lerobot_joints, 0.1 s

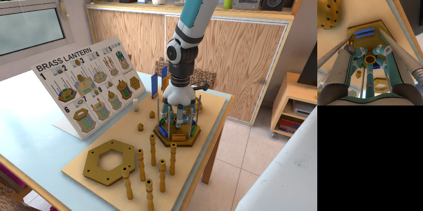R joints 6 35 122 1 23 -110, 489 -42 70, 0 0 -100, -23 97 0, 33, tips 0 -24 147, 23 -7 147, 14 20 147, -15 20 147, -23 -8 147. Torso joints 693. Camera 146 329 488, 63 -52 -58, -64 -77 -1
{"j1.pos": 5.8, "j2.pos": 34.8, "j3.pos": 121.9, "j4.pos": 0.5, "j5.pos": 23.3, "j6.pos": -109.7, "grip.pos": 21, "thumb_x.pos": 0.0, "thumb_y.pos": -24.5, "thumb_z.pos": 146.9, "index_x.pos": 23.0, "index_y.pos": -7.2, "index_z.pos": 146.8, "middle_x.pos": 13.9, "middle_y.pos": 19.5, "middle_z.pos": 146.9, "ring_x.pos": -14.6, "ring_y.pos": 19.6, "ring_z.pos": 146.6, "little_x.pos": -23.0, "little_y.pos": -7.5, "little_z.pos": 146.6, "t1.pos": 693.3}

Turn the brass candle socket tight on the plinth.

{"j1.pos": 5.7, "j2.pos": 34.7, "j3.pos": 121.9, "j4.pos": 0.4, "j5.pos": 23.4, "j6.pos": -136.3, "grip.pos": 20, "thumb_x.pos": 0.0, "thumb_y.pos": -23.5, "thumb_z.pos": 146.9, "index_x.pos": 22.0, "index_y.pos": -7.1, "index_z.pos": 146.8, "middle_x.pos": 13.4, "middle_y.pos": 18.5, "middle_z.pos": 146.9, "ring_x.pos": -14.1, "ring_y.pos": 19.2, "ring_z.pos": 146.6, "little_x.pos": -22.9, "little_y.pos": -7.4, "little_z.pos": 146.6, "t1.pos": 693.3}
